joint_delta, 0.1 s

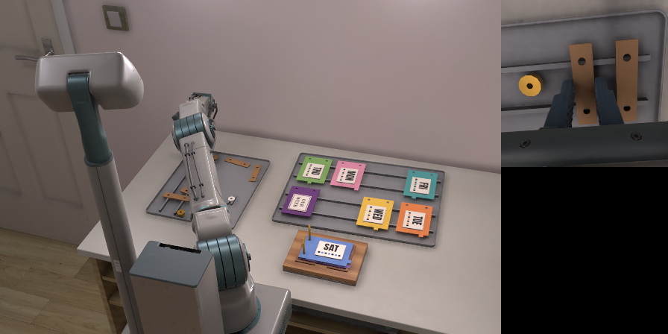R joints -31 68 -15 48 24 63 107, 694 326 26, 0 14 -99, 100 -4 0, 22. Torso joints 499. Base. Camera -898 -452 1285, 75 28 -59, 31 -95 -6

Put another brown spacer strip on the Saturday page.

R499481498513498506501497 B500500500
